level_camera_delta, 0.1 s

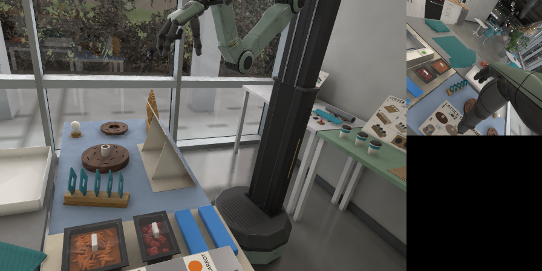R -57 161 969, 0 100 0, -84 0 -54, 115, tips 19 -13 147, 30 125 149, 8 126 150, -13 48 80. Base. Camera 1486, 5 44 90, 99 -11 0

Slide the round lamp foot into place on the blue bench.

R500500500t500500500i500500500m500500500r500500500 B504500500
